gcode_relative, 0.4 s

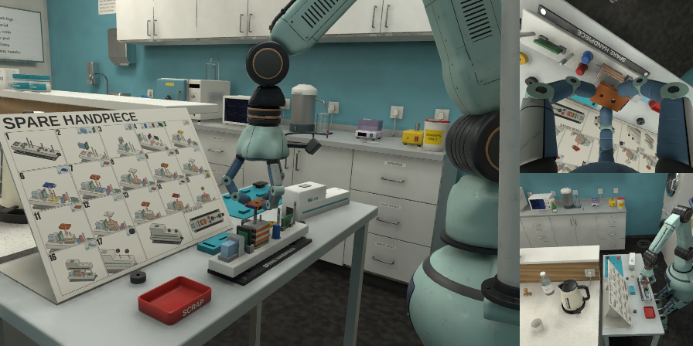R 316 194 106, 0 0 -100, 0 100 0, 32, tips 0 -24 132, 21 12 133, -21 12 132. Base. Camera -75 800 327, 53 -82 -22, -83 -55 4

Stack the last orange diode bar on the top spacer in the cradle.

G91 G1 X-0.1 Y0.7 Z-2.1 A0.2 B-0.2 C-0.2 S17.3
